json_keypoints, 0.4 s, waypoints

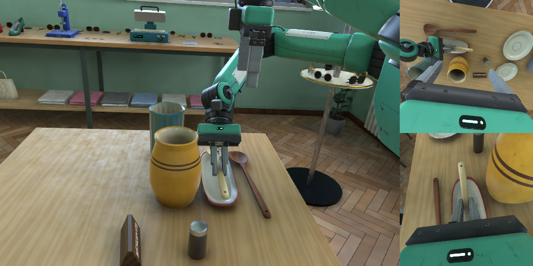R 555 -35 50, -4 72 -69, 100 5 -1, 14. L 531 38 325, 0 0 -100, 0 100 0, 110. Camera 638 636 474, -4 -90 -43, -100 1 6
{"right": {"points": [559.7, -122.3, 132.7, 538.1, -36.3, 50.1, 571.6, -34.6, 49.9]}, "left": {"points": [531.1, 37.6, 445.3, 530.9, 102.8, 325.4, 531.0, -27.2, 325.2]}}

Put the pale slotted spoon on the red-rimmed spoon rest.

{"right": {"points": [561.1, -121.4, 110.0, 546.3, -35.1, 27.3, 566.3, -34.1, 27.2]}, "left": {"points": [531.1, 37.5, 445.2, 531.0, 102.6, 325.3, 531.1, -27.4, 325.1]}}
